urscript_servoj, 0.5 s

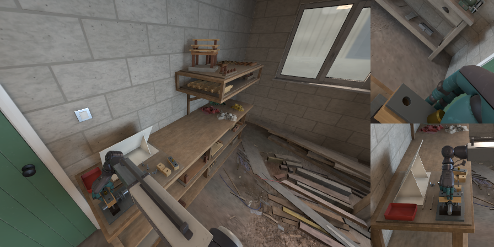R joints -9 87 141 37 -88 -93, 628 204 951, 0 1 -100, -18 98 1, 39, tips 15 16 122, 24 69 123, 6 70 123, -8 28 66, -17 31 58. Torso joints 683. Base. Camera 24 116 1684, 66 -53 -53, -62 -78 0
servoj([-0.1536, 1.5196, 0.141, 0.6520, -1.5422, -1.6237])
rq_move(149)
set_thumb([0.015, 0.016, 0.122])
set_index([0.024, 0.069, 0.123])
set_middle([0.006, 0.070, 0.123])
set_ring([-0.008, 0.028, 0.066])
set_little([-0.017, 0.031, 0.058])
set_torso([0.683])
set_base([0.000, 0.000, 0.0000])

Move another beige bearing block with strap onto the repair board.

servoj([-0.0658, 1.5766, 0.147, 0.6496, -1.5802, -1.5839])
rq_move(189)
set_thumb([0.017, 0.039, 0.117])
set_index([0.022, 0.057, 0.121])
set_middle([0.005, 0.058, 0.119])
set_ring([-0.008, 0.029, 0.063])
set_base([0.000, 0.000, -0.0002])
